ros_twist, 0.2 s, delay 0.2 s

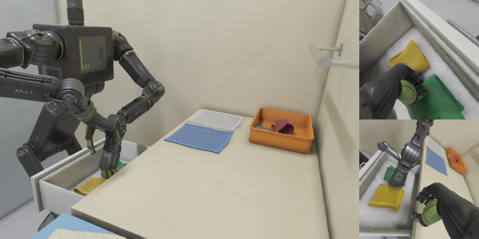R 338 -272 903, -2 -9 -100, 31 95 -9, 32, tips 15 23 124, 21 70 125, 4 70 125, -12 71 122, -27 73 109. L 256 -110 701, 0 40 -92, 1 92 40, 13, tips 15 -32 124, 21 -60 126, 4 -60 126, -13 -59 122, -28 -59 110. Base. Camera 859 -877 1293, -35 87 -34, 92 39 5

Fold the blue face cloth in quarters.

right_twist: {linear: {x: 0.000, y: 0.000, z: 0.000}, angular: {x: 0.00, y: 0.00, z: 0.00}}
right_gripper: {position: 0.032}
right_thumb: {thumb_x: 0.000, thumb_y: 0.000, thumb_z: 0.000}
right_index: {index_x: 0.000, index_y: 0.000, index_z: 0.000}
right_middle: {middle_x: 0.000, middle_y: 0.000, middle_z: 0.000}
right_ring: {ring_x: 0.000, ring_y: 0.000, ring_z: 0.000}
right_little: {little_x: 0.000, little_y: 0.000, little_z: 0.000}
left_twist: {linear: {x: 0.000, y: -0.005, z: 0.005}, angular: {x: 0.00, y: 0.00, z: 0.00}}
left_gripper: {position: 0.027}
left_thumb: {thumb_x: 0.000, thumb_y: 0.000, thumb_z: 0.000}
left_index: {index_x: 0.000, index_y: 0.007, index_z: -0.002}
left_middle: {middle_x: -0.001, middle_y: 0.006, middle_z: -0.003}
left_ring: {ring_x: 0.000, ring_y: 0.000, ring_z: 0.000}
left_little: {little_x: 0.000, little_y: -0.008, little_z: -0.003}
cmd_vel: {linear: {x: 0.000, y: 0.000}, angular: {z: 0.00}}
